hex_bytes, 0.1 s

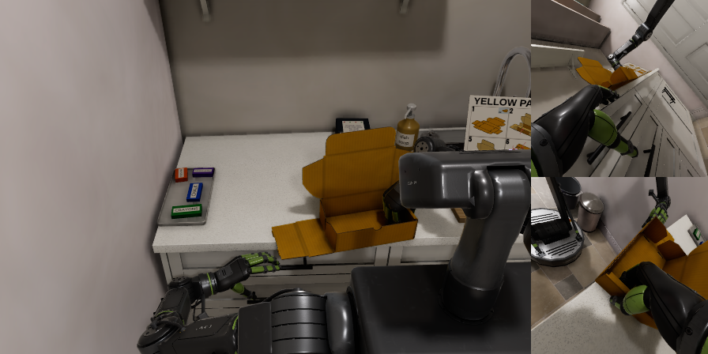R 357 816 944, 22 97 8, -91 23 -35, 3, tips 19 37 124, 24 56 124, 4 54 122, -12 51 120, -27 57 109. L -40 907 821, 75 61 27, -58 80 -19, 96, tips 15 12 123, 21 -106 124, 4 -106 125, -12 -107 121, -28 -104 102. Base. Camera 1744, -2 56 82, 100 4 0

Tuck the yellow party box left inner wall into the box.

800800800800800800FEE8008008008008008008008008008008008008008008008117B186181D7FE7FB0007FB79E8017F884980380084E8008018488017FE83481F800800800
